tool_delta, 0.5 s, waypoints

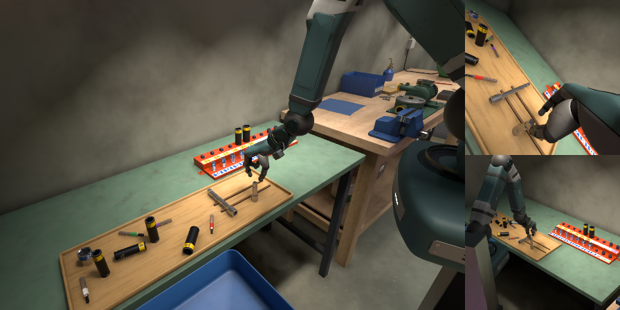R 62 448 660, -1 100 2, -80 -2 60, 12, tips 15 28 125, 15 67 126, 6 43 74. Base. Camera 554, -1 49 87, 100 3 0

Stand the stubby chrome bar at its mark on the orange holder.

R502499503501513518501t500500500i500500500m500500500
